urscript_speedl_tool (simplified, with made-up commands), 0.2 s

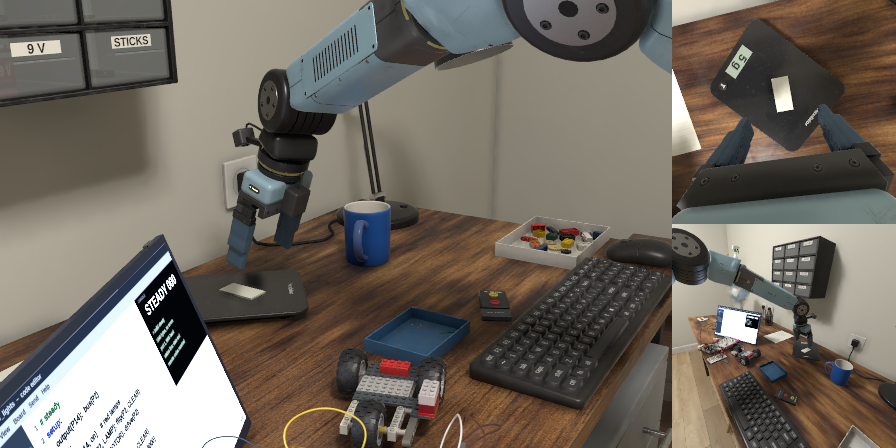R -115 334 985, -28 94 20, 58 0 82, 91. Camera 1180, -1 29 96, 100 3 0

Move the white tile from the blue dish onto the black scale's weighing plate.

speedl(in_tool([-0.033, 0.000, -0.045, 0.03, -0.01, 0.01]), a=5)
rq_move(0)
